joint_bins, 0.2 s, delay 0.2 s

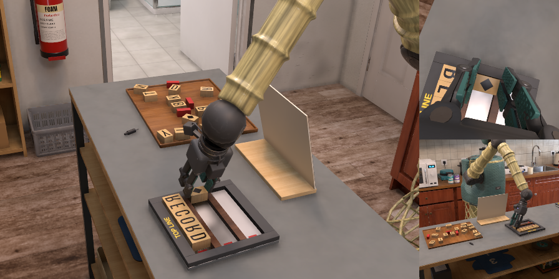R joints 135 -5 3 97 -33 -47 -53, 781 -250 58, -2 -43 -90, -99 11 -3, 41. Torso joints 586. Base. Camera 1303 588 752, -47 -72 -51, -85 53 4

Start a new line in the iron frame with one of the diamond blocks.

127 129 128 128 128 128 127 116 128 128 128 128
